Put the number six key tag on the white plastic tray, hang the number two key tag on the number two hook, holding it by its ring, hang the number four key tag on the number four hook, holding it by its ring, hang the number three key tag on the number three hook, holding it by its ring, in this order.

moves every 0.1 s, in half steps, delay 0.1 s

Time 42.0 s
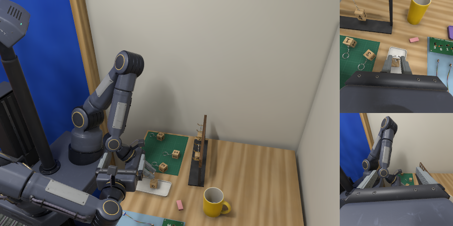C537 R462675426508507599600499492110e387637378 L479749468567574491487500401024e461640511

L468526504
L466528506
L466530506
L467532506
L469532507
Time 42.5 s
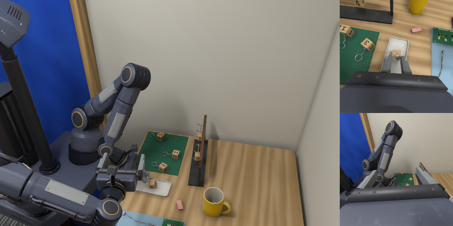C537 R462675426508507599600499492110e387637378 L471756469567573491487500401024e467648499

L470532505501500502500
L472524503
L478518505500500500516
L486508505
hold
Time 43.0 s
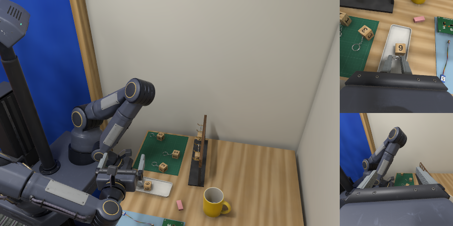C537 R462675425508507599600499492110e387637378 L465762470567574491487500401029e470656488

hold
hold
hold
L498480499
L498458501
